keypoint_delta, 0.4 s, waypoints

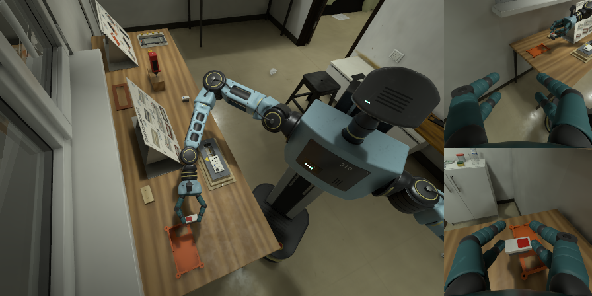R -43 769 231, 11 45 -89, -99 0 -13, 36, tips 19 -26 131, 19 26 131, -19 28 131, -19 -29 132. L 366 631 -116, -82 53 19, 22 0 97, 58, tips 19 37 131, 19 -37 131, -19 -37 131, -19 37 131. Base. Camera 933, 7 81 58, 100 -9 0

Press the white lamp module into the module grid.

R504399508564508544567508505t500500500i500500499m500485496r500515496 L500500500502500504499500495t500500500i500500500m500501500r500501500 B500500501
